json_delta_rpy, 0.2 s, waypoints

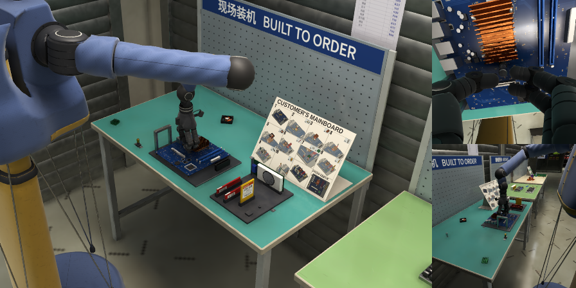R 564 -282 57, 0 1 -100, -33 -94 -1, 15, tips 0 -19 159, 15 18 160, -15 18 160. Base. Camera -777 -1670 1309, 62 56 -54, 67 -74 1

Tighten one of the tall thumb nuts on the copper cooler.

{"arm": {"position": {"x": 0.4, "y": -3.4, "z": 0.8}, "rotation": {"roll": -0.2, "pitch": -0.5, "yaw": 23.6}, "grip": 0.09, "thumb": {"thumb_x": 0.0, "thumb_y": 0.9, "thumb_z": 0.1}, "index": {"index_x": 0.0, "index_y": -0.3, "index_z": -0.2}, "middle": {"middle_x": 0.0, "middle_y": -0.4, "middle_z": 0.1}}, "base": {"forward": -0.2, "left": 0.0, "turn_left": 0.0}}
